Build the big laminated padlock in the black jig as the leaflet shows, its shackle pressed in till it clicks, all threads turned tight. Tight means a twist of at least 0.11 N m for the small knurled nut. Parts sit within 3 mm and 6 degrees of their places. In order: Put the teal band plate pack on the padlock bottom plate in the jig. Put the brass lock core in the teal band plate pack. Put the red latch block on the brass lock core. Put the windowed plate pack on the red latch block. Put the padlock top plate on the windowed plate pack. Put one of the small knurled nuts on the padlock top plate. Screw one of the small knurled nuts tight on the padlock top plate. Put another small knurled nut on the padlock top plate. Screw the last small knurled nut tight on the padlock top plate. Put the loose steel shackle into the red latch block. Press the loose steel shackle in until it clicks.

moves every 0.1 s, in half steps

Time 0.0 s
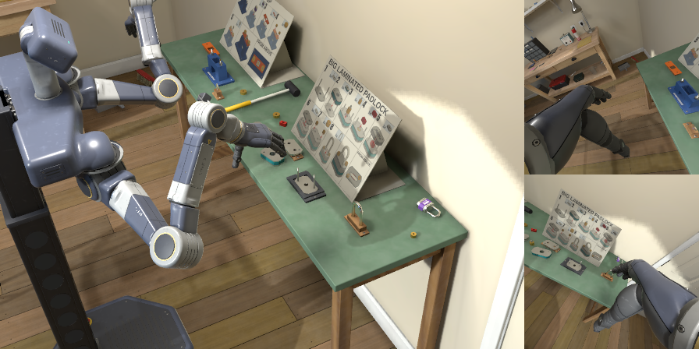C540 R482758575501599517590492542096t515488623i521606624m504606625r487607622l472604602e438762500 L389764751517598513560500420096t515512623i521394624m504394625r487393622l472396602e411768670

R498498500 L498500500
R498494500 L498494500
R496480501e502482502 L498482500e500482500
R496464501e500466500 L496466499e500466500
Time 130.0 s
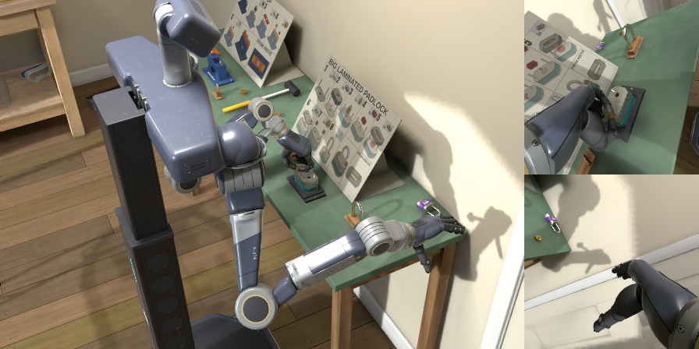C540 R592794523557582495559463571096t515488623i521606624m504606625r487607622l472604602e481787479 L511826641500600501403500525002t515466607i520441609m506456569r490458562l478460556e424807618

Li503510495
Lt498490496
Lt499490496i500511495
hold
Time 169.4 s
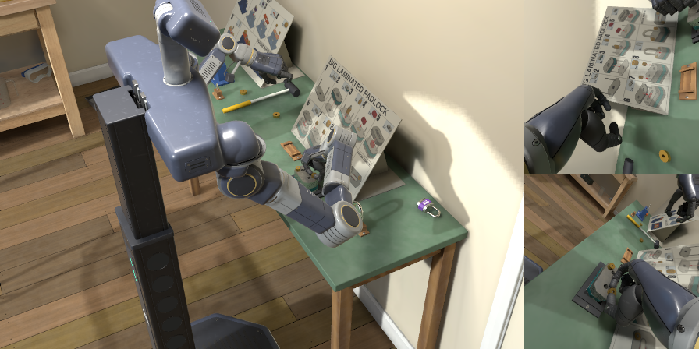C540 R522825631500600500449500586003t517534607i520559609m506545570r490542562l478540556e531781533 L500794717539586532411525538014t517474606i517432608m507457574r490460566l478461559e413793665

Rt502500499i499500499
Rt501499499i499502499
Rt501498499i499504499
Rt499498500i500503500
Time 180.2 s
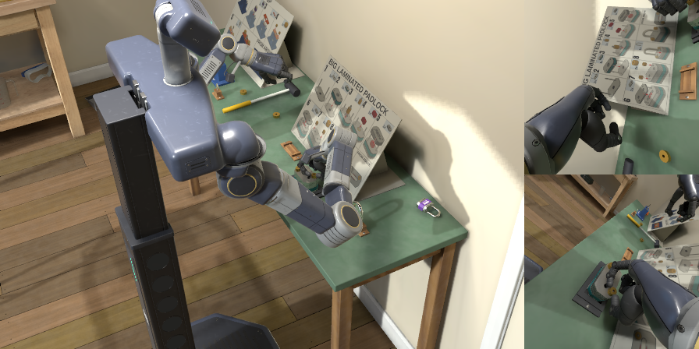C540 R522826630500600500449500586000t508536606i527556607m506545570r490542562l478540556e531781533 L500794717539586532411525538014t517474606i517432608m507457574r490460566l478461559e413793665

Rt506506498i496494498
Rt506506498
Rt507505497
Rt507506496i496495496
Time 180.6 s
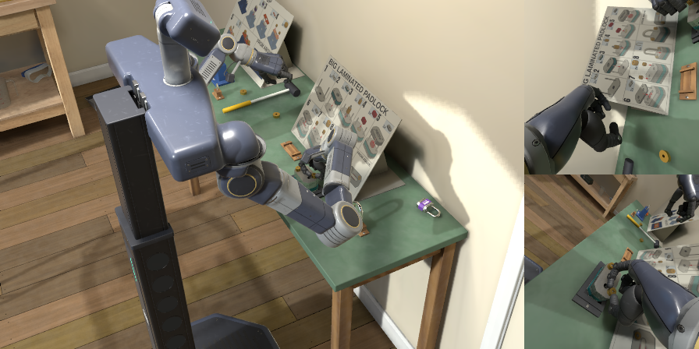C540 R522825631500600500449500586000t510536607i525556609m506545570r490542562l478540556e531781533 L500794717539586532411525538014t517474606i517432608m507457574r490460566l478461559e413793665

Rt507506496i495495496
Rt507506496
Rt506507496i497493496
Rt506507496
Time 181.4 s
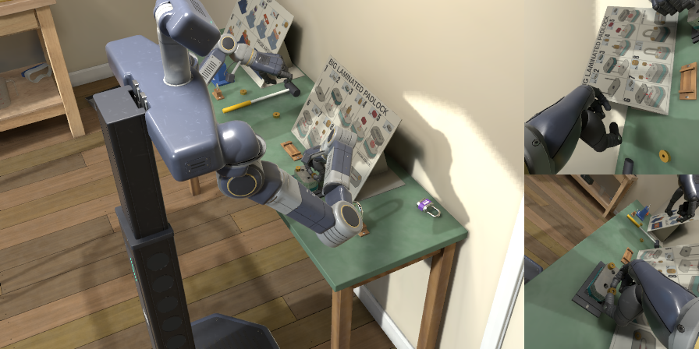C540 R522826631500600500449500586005t519533606i518561609m506545570r490542562l478540556e531781533 L500794717539586532411525538014t517474606i517432608m507457574r490460566l478461559e413793665

Rt497498500i503503500
Rt492500500i507500500
Rt489502500i510497500
Rt490503500i508496500
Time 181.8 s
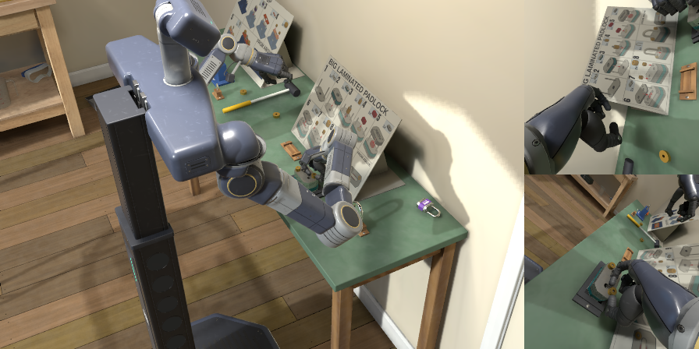C540 R522826630500600500449500586007t511532606i525563609m506545570r490542562l478540556e531781533 L500794717539586532411525538014t517474606i517432608m507457574r490460566l478461559e413793665

Rt496504500i503494499
Rt502507499i497492498
Rt506509498i494491497
Rt507507498
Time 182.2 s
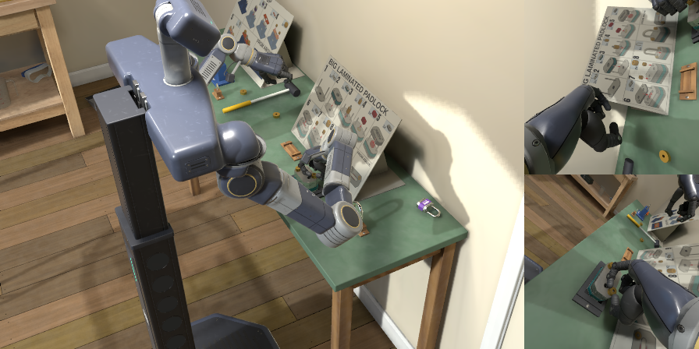C540 R522826630500600500449500586000t508536606i526556608m506545570r490542562l478540556e531781533 L500794717539586532411525538014t517474606i517432608m507457574r490460566l478461559e413793665

hold
Rt506505497
Rt506505497i497495497
Rt507505497i496495496
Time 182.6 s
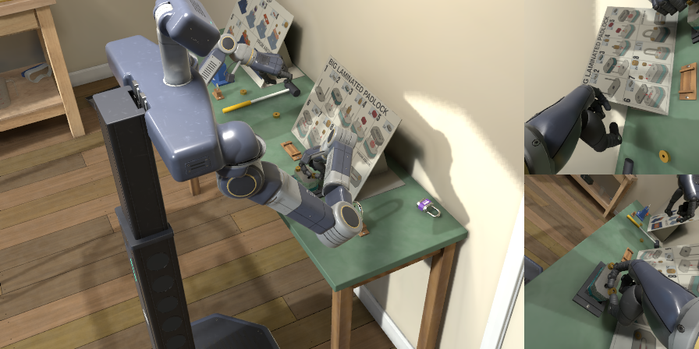C540 R522826630500600500449500586000t511535607i524556609m506545570r490542562l478540556e531781533 L500794717539586532411525538014t517474606i517432608m507457574r490460566l478461559e413793665

hold
Rt506507496i497494496
Rt506507496i498493496
hold
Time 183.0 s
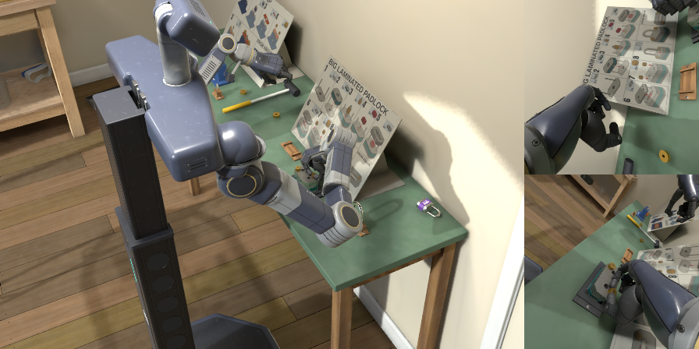C540 R522826631500600500449500586003t517534606i520559609m506545570r490542562l478540556e531781533 L500794717539586532411525538014t517474606i517432608m507457574r490460566l478461559e413793665

Rt501499500i498500500
Rt500498500i499503500
Rt500497500i499505500
Rt498498499i501503499
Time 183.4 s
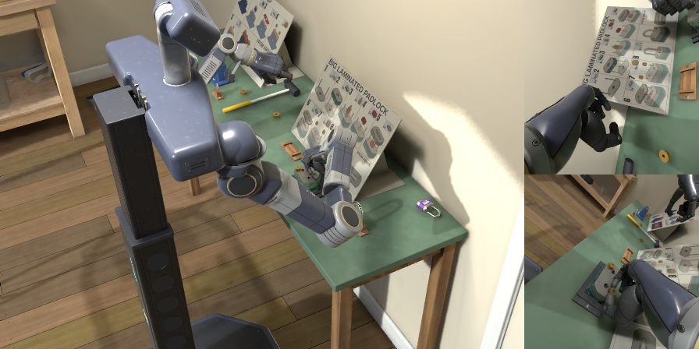C540 R522826630500600500449500586007t519532606i518562609m506545570r490542562l478540556e531781533 L500794717539586532411525538014t517474606i517432608m507457574r490460566l478461559e413793665

Rt494499500i506501499
Rt490501500i509498499
Rt489502500i509496500
Rt494503500i505495500
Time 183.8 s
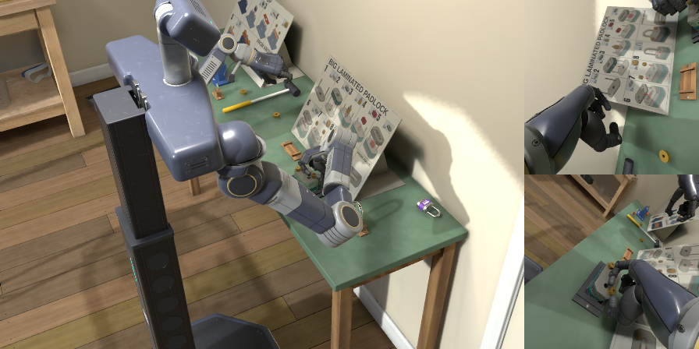C540 R522826630500600500449500586006t509532606i527561608m506545570r490542562l478540556e531781533 L500794717539586532411525538014t517474606i517432608m507457574r490460566l478461559e413793665

Rt500506499i500494499
Rt505509498i496492497
Rt506509498i495491497
Rt506506499i496495498
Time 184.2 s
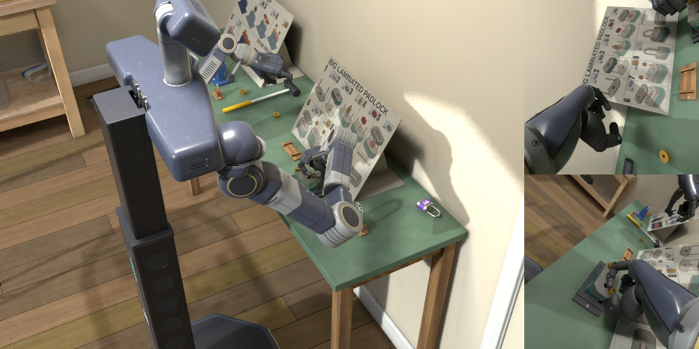C540 R523826630500600500449500586000t509537606i527555608m506545570r490542562l478540556e531781533 L500794717539586532411525538014t517474606i517432608m507457574r490460566l478461559e413793665

Rt506505498
Rt507505497i496495497
Ri496495497
Rt507506496i496494496
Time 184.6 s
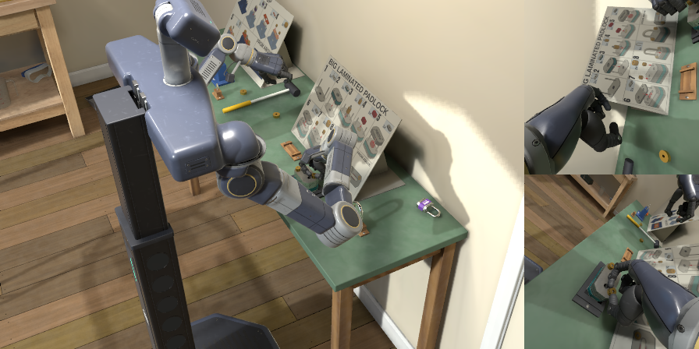C540 R522825631500600500449500586001t512535607i524557609m506545570r490542562l478540556e531781533 L500794717539586532411525538014t517474606i517432608m507457574r490460566l478461559e413793665

Rt507507496i496494496
Rt506507496
Rt505507496
Ri500492496
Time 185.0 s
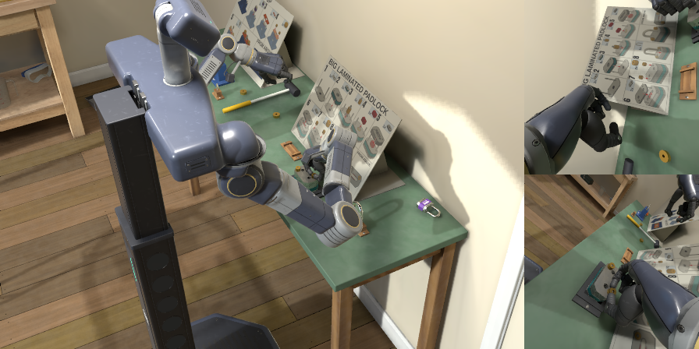C540 R522826631500600500449500586003t517534606i519560609m506545570r490542562l478540556e531781533 L500794717539586532411525538014t517474606i517432608m507457574r490460566l478461559e413793665

Rt502499500i499501500
Rt502497500i499504500
Rt500497500i499504499
Rt496498500i503502499
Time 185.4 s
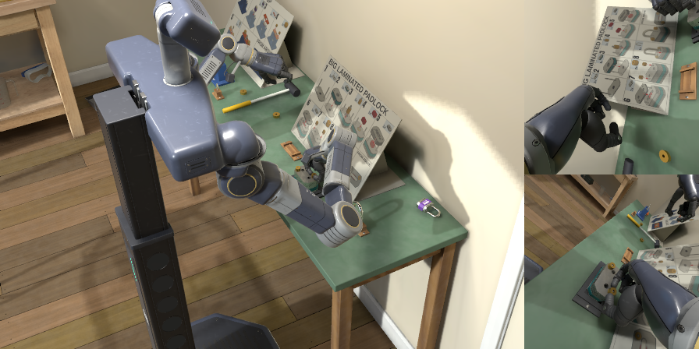C540 R522826630500600500449500586007t519531606i518563609m506545570r490542562l478540556e531781533 L500794717539586532411525538014t517474606i517432608m507457574r490460566l478461559e413793665

Rt491500500i508499500
Rt489502500i510497500
Rt491503500i507496500
Rt498505500i502494499
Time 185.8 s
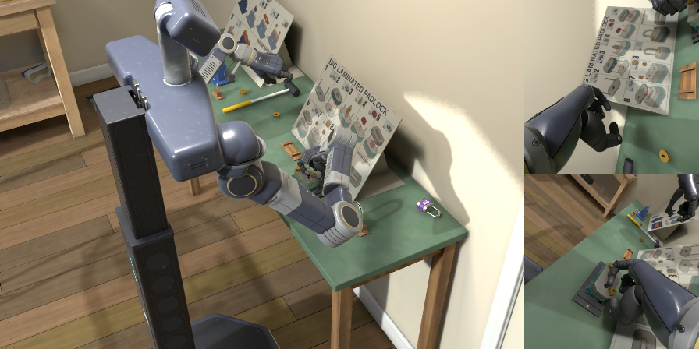C540 R522826630500600500449500586005t507533606i528560609m506545570r490542562l478540556e531781533 L500794717539586532411525538014t517474606i517432608m507457574r490460566l478461559e413793665

Rt504508499i497492498
Rt506509498i494491497
Rt506506498
hold
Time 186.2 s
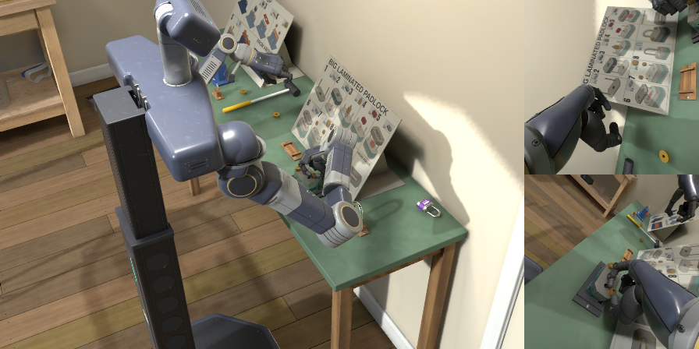C540 R522826630500600500449500586000t509536607i525556609m506545570r490542562l478540556e531781533 L500794717539586532411525538014t517474606i517432608m507457574r490460566l478461559e413793665

Rt506506497i497494497
Rt507506496
R500502498t507506496i496494496
Rt507506496i496494496
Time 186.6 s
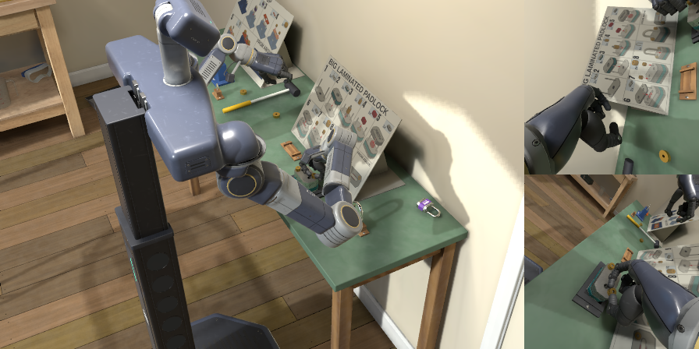C540 R522825631500600500449500586002t513535607i523558609m506545570r490542562l478540556e531781533 L500794717539586532411525538014t517474606i517432608m507457574r490460566l478461559e413793665

Rt506507496
Rt505508496
Rt504508496i500492496
Rt501499500i498500499
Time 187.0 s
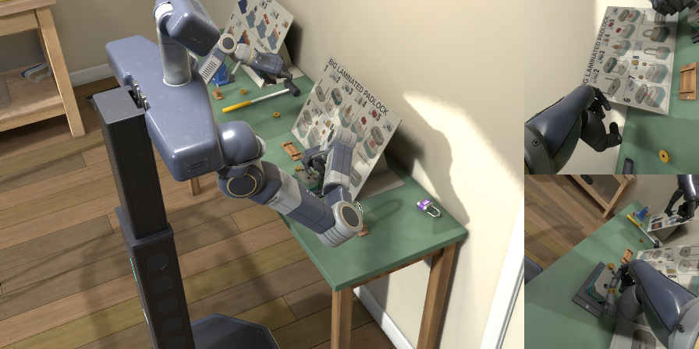C540 R522826631500600500449500586003t518534607i519559609m506545570r490542562l478540556e531781533 L500794717539586532411525538014t517474606i517432608m507457574r490460566l478461559e413793665

Rt501498499i498503499
Rt500497499i499504499
Rt498498500i502503500
Rt493500500i506501500
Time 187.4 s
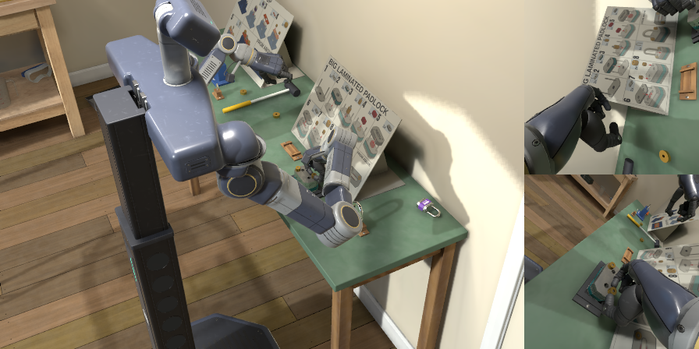C540 R522826630500600500449500586008t518531606i518563609m506545570r490542562l478540556e530781533 L500794717539586532411525538014t517474606i517432608m507457574r490460566l478461559e413793665

Rt489502501i509498500
Rt490502501i509496500
Rt495503500i504495499
Rt501506498i498493498
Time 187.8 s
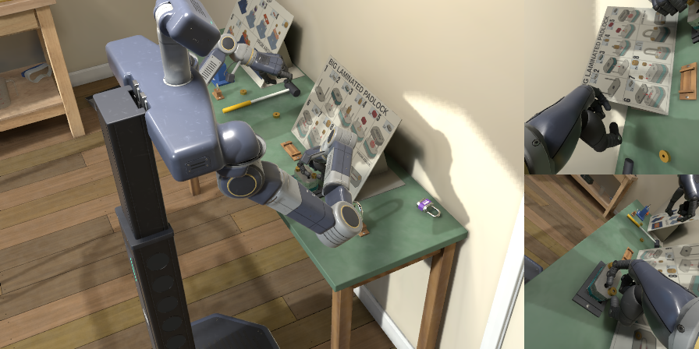C540 R522826630500600500449500586004t507533607i529559608m506545570r490542562l478540556e530781533 L500794717539586532411525538014t517474606i517432608m507457574r490460566l478461559e413793665

Rt505509497i495491497
Rt507507498
Ri497495498
Rt506506498i496495497
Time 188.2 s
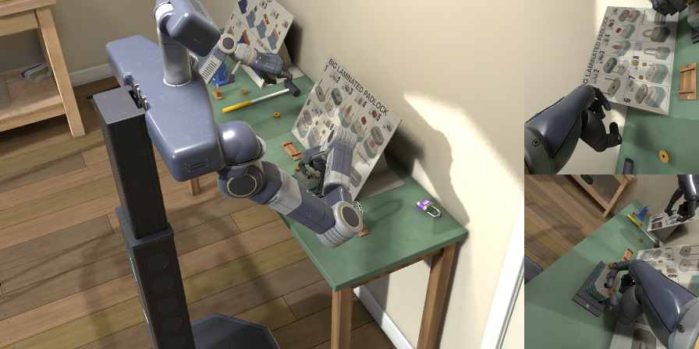C540 R522826630500600500449500586000t510536607i526556608m506545570r490542562l478540556e530781533 L500794717539586532411525538014t517474606i517432608m507457574r490460566l478461559e413793665

Rt506506497
Ri496495497
Rt506506496
Rt506506496i497494496
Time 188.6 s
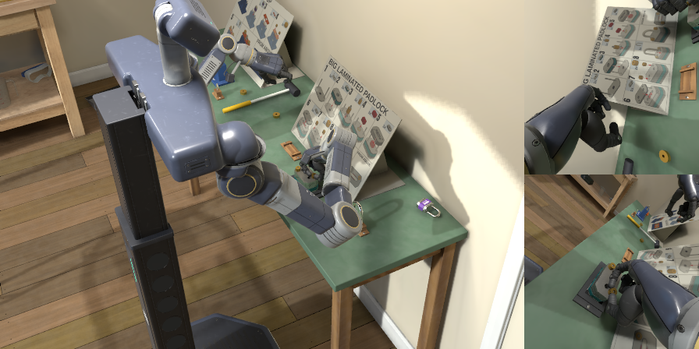C540 R522826630500600500449500586002t514535607i522558609m506545570r490542562l478540556e530781533 L500794717539586532411525538014t517474606i517432608m507457574r490460566l478461559e413793665

Rt506507496i497494496
hold
Rt501500500i498500500
Rt500499500i499502500
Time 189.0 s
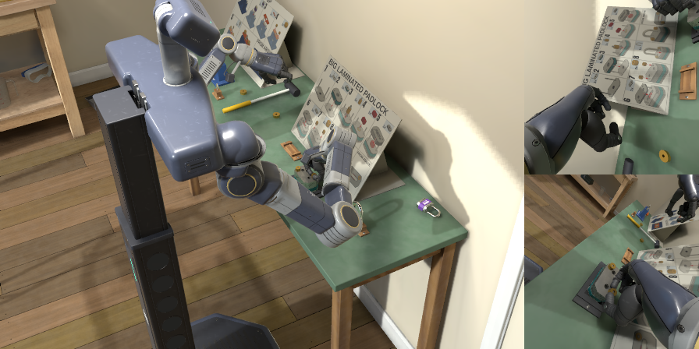C540 R522826631500600500449500586003t519534606i518559609m506545570r490542562l478540556e530781533 L500794717539586532411525538014t517474606i517432608m507457574r490460566l478461559e413793665

Rt500497500i499505500
Rt499498499i501504499
Rt495499499i505502499
Rt490501500i508498500
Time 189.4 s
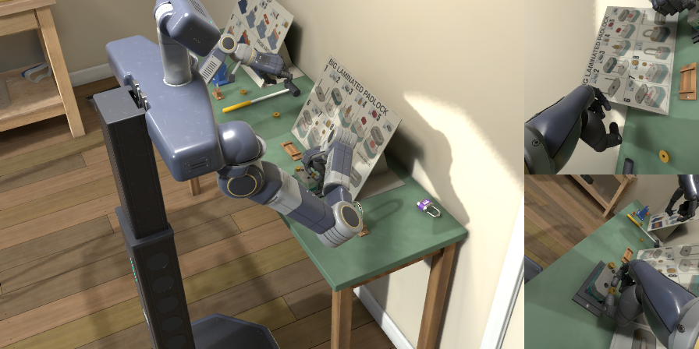C540 R523826630500600500449500586008t517531606i520564608m506545570r490542562l478540556e530781533 L500794717539586532411525538014t517474606i517432608m507457574r490460566l478461559e413793665

Rt489502500i510496500
Rt493503500i506495500
Rt499505500i501494499
Rt504508499i496492498
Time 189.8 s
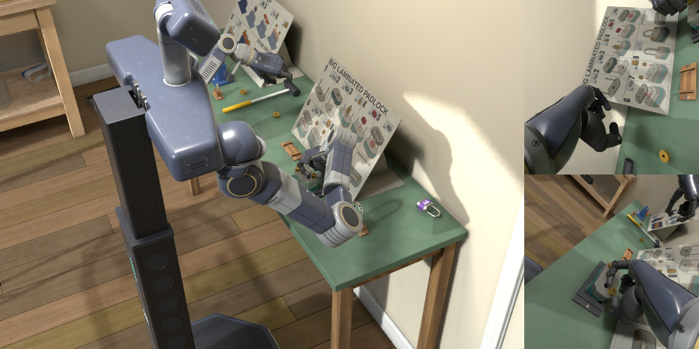C540 R522826630500600500449500586002t507535606i528558608m506545570r490542562l478540556e530781533 L500794717539586532411525538014t517474606i517432608m507457574r490460566l478461559e413793665

Rt506509498i494491497
Rt506506498i496494498
Rt506505497
Rt507505497i497495496
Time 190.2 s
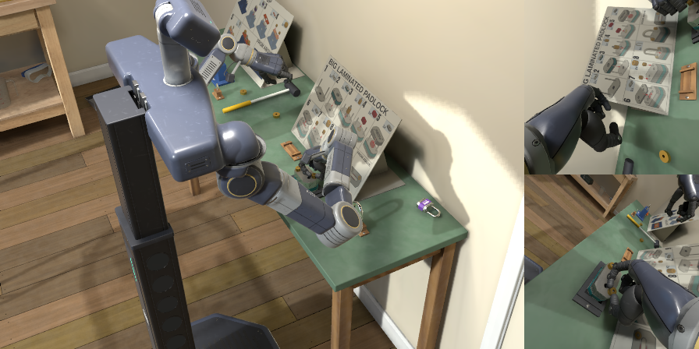C540 R522826630500600500449500586000t510536607i526556609m506545570r490542562l478540556e531781533 L500794717539586532411525538014t517474606i517432608m507457574r490460566l478461559e413793665

Rt507506497i496495496
Rt507506497i495495496
Rt507506496
Rt506507496i497493496
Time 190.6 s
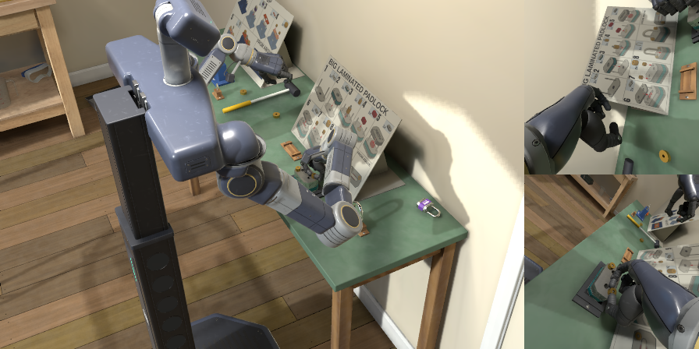C540 R522826631500600500449500586003t515534607i521559609m506545570r490542562l478540556e530781533 L500794717539586532411525538014t517474606i517432608m507457574r490460566l478461559e413793665

Rt505507496
hold
Rt501499500i499501500
Rt501498499i499504499
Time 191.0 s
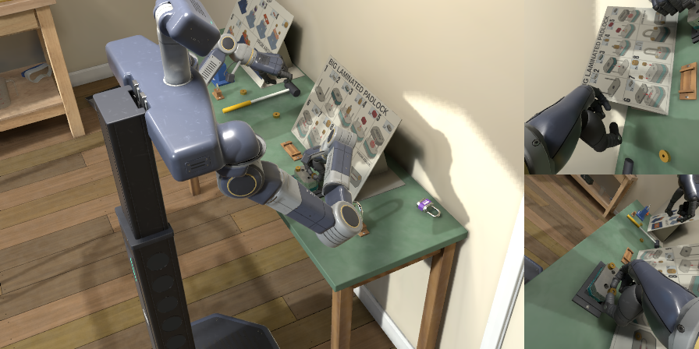C540 R522826631500600500449500586004t519533606i518559609m506545570r490542562l478540556e530781533 L500794717539586532411525538014t517474606i517432608m507457574r490460566l478461559e413793665

Rt500497500
Rt497498500i503503500
Rt492500500i507500500
Rt489502500i510497500
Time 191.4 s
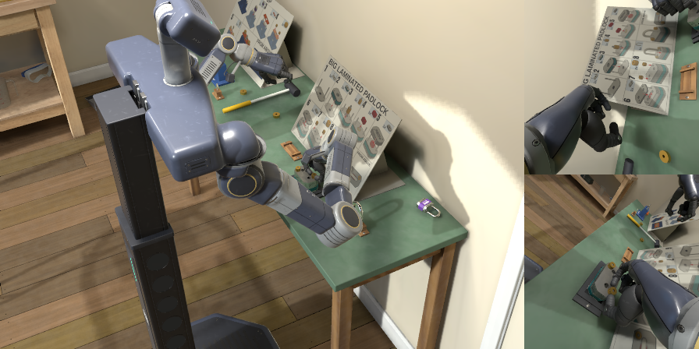C540 R522826630500600500449500586008t515531606i521564609m506545570r490542562l478540556e530781533 L500794717539586532411525538014t517474606i517432608m507457574r490460566l478461559e413793665

Rt490502500i508496500
Rt497504500i503494500
Rt503507499i498492498
Rt506509498i494491497
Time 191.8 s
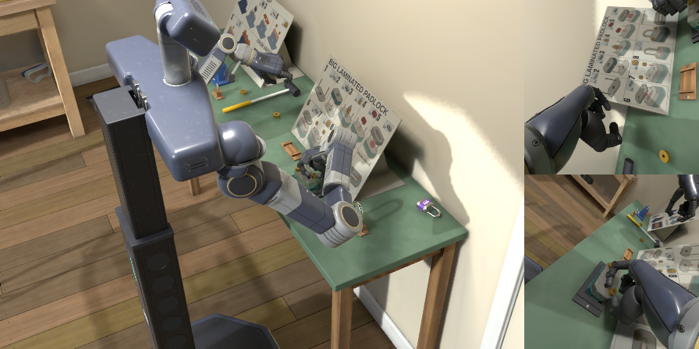C540 R522826630500600500449500586000t508536606i528556608m506545570r490542562l478540556e530781533 L500794717539586532411525538014t517474606i517432608m507457574r490460566l478461559e413793665

Rt506507498
Rt506506498
Rt506505497
Rt507505497i497494496
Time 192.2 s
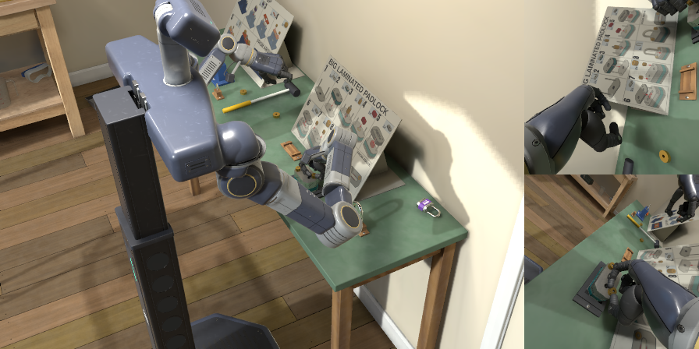C540 R522826630500600500449500586000t511536607i525556609m506545570r490542562l478540556e530781533 L500794717539586532411525538014t517474606i517432608m507457574r490460566l478461559e413793665

Ri496495496
Rt507506496
Rt506507496i496494496
Rt505507496
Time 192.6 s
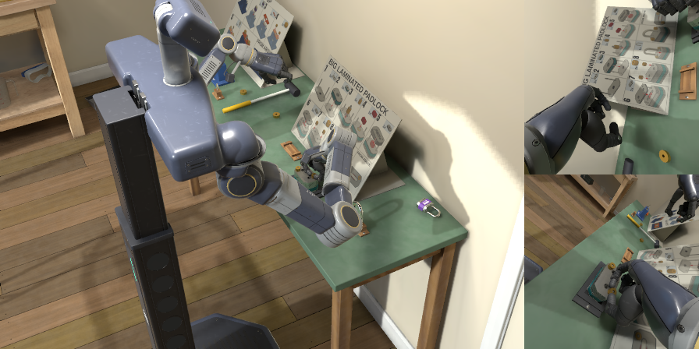C540 R522826631500600500449500586003t516534607i521559609m506545570r490542562l478540556e530781533 L500794717539586532411525538014t517474606i517432608m507457574r490460566l478461559e413793665

Rt504508496
Rt501499500i500500499
Rt500498500i499503500
Rt500497500i499504500
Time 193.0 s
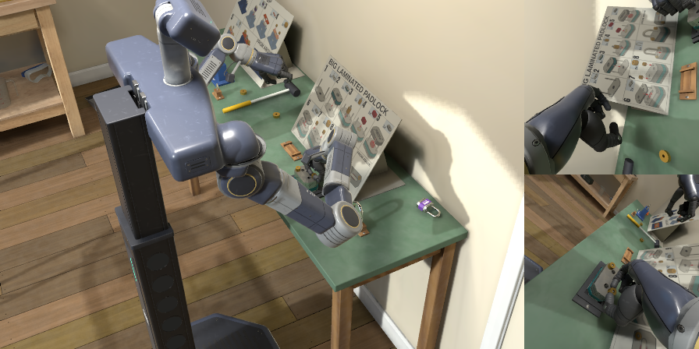C540 R522826631500600500449500586005t519533606i518561609m506545570r490542562l478540556e530781533 L500794717539586532411525538014t517474606i517432608m507457574r490460566l478461559e413793665

Rt498498500i501503500
Rt494499500i506501500
Rt490501500i509498500
Rt489502500i509496500
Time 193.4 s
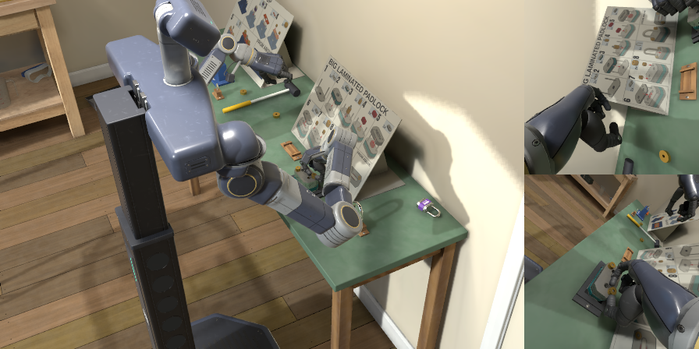C540 R522826630500600500449500586008t513531606i524563609m506545570r490542562l478540556e530781533 L500794717539586532411525538014t517474606i517432608m507457574r490460566l478461559e413793665

Rt494503500i505495499
Rt500506499i499493498
Rt505509498i495491497
Rt506509498i495492497
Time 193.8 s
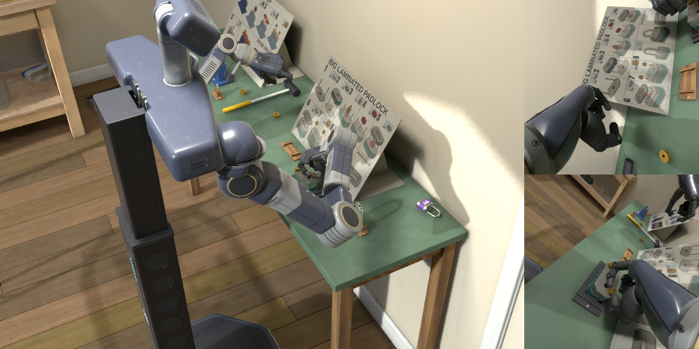C540 R522826630500600500449500586000t508536606i526555608m506545570r490542562l478540556e530781533 L500794717539586532411525538014t517474606i517432608m507457574r490460566l478461559e413793665

Rt506506498
Ri497495497
Rt506505497i496495497
Rt507506496i496495496
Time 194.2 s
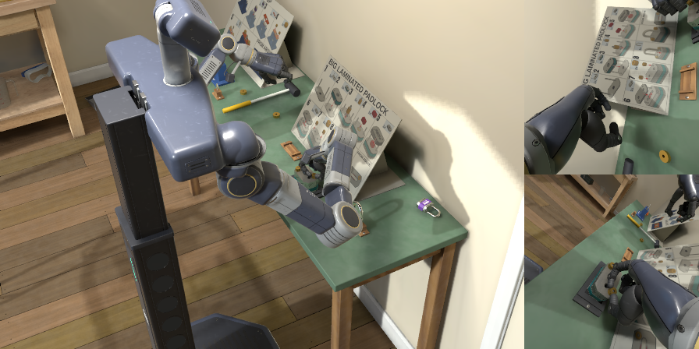C540 R522826630500600500449500586000t511536607i525556609m506545570r490542562l478540556e530781533 L500794717539586532411525538014t517474606i517432608m507457574r490460566l478461559e413793665

Ri496495496
Rt506506496
Rt506507496i498494496
hold
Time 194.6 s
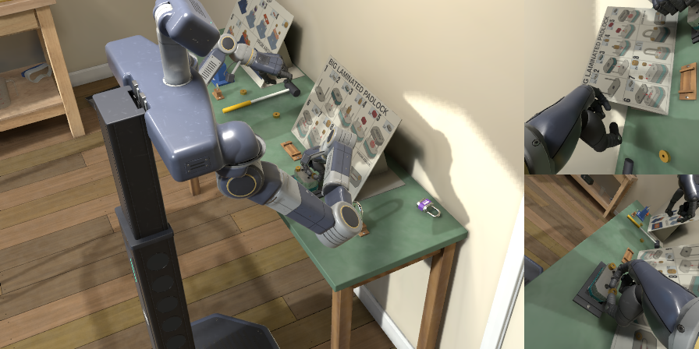C540 R522826630500600500449500586003t517534606i520559609m506545570r490542562l478540556e530781533 L500794717539586532411525538014t517474606i517432608m507457574r490460566l478461559e413793665

Ri499493496
Rt501499500i498502500
Rt500497500i498504500
Rt499497500
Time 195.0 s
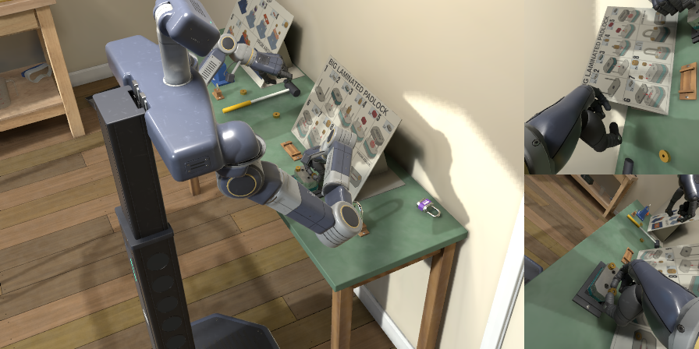C540 R522826630500600500449500586005t519533606i518561609m506545570r490542562l478540556e530781533 L500794717539586532411525538014t517474606i517432608m507457574r490460566l478461559e413793665

Rt495498500i503502500
Rt491500500i508499499
Rt489502500i510497499
Rt492503500i508496499
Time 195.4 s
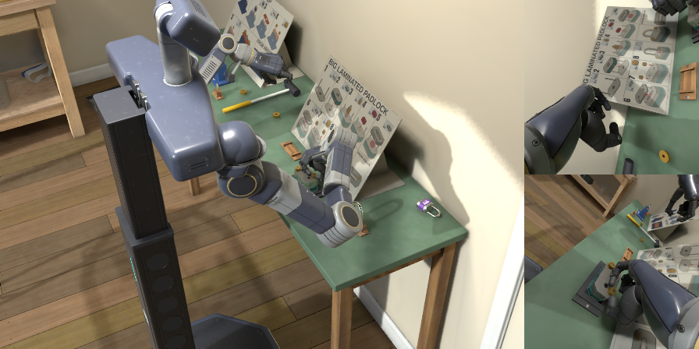C540 R522826631500600500449500586006t510532606i525562608m506545570r490542562l478540556e530781533 L500794717539586532411525538014t517474606i517432608m507457574r490460566l478461559e413793665

Rt498504500i502495500
Rt504507499i497492499
Rt506509498i494491497
Rt506506498
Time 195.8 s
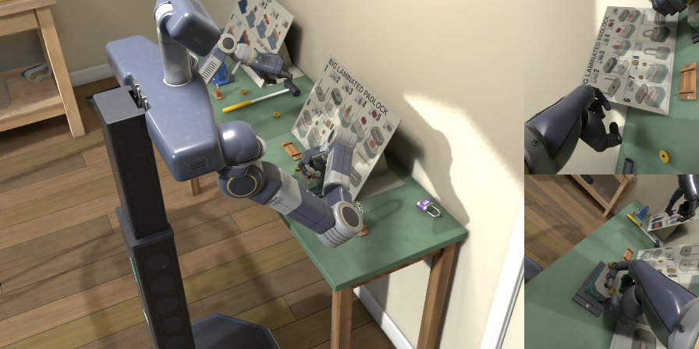C540 R522826630500600500449500586000t509536606i526555608m506545570r490542562l478540556e530781533 L500794717539586532411525538014t517474606i517432608m507457574r490460566l478461559e413793665

Rt506506498
Ri497495496
Rt506506497i496495496
Rt507506496
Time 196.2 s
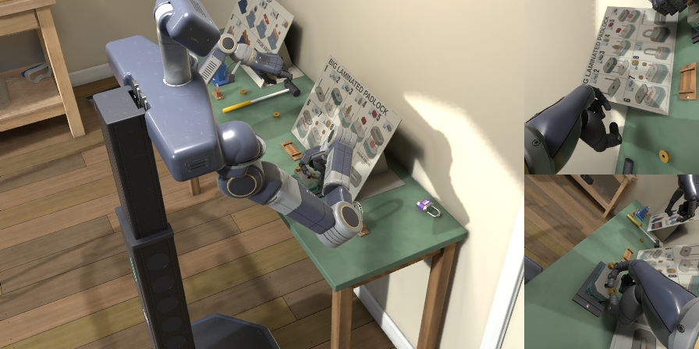C540 R522826630500600500449500586001t511536607i524557609m506545570r490542562l478540556e531781533 L500794717539586532411525538014t517474606i517432608m507457574r490460566l478461559e413793665

Rt507506496i496494496
Rt507507496i497493496
hold
hold
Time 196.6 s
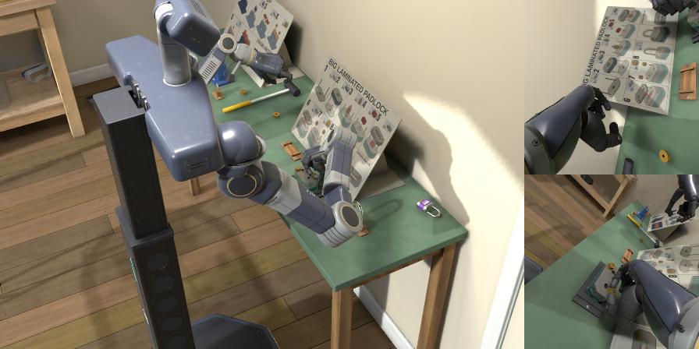C540 R522826631500600500449500586003t517534607i519559609m506545570r490542562l478540556e530781533 L500794717539586532411525538014t517474606i517432608m507457574r490460566l478461559e413793665

Rt501499499i499500499
Rt502498499i499503499
Rt501497500i499504500
Rt498498500i502503500
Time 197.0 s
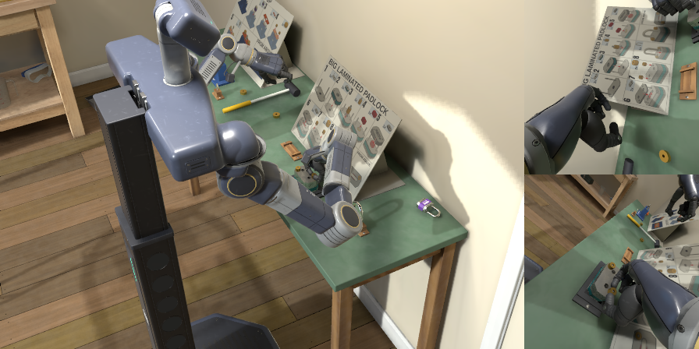C540 R522826630500600500449500586007t519532606i518562609m506545570r490542562l478540556e530781533 L500794717539586532411525538014t517474606i517432608m507457574r490460566l478461559e413793665

Rt493499500i506500500
Rt489501500i509498499
Rt490502501i509496500
Rt495504500i504495499
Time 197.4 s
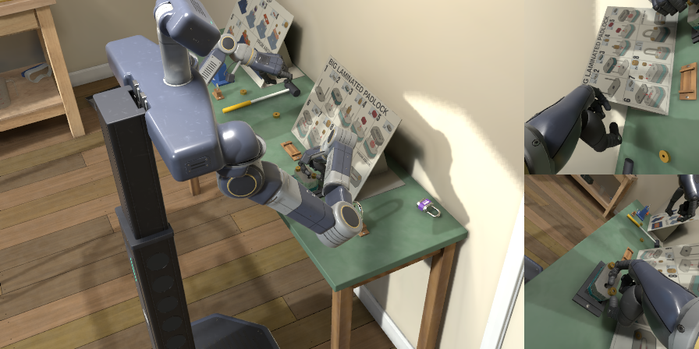C540 R522826630500600500449500586006t508532606i527561608m506545570r490542562l478540556e530781533 L500794717539586532411525538014t517474606i517432608m507457574r490460566l478461559e413793665

Rt501507499i498493499
Rt506509498i495491497
Rt507507498i495493497
hold
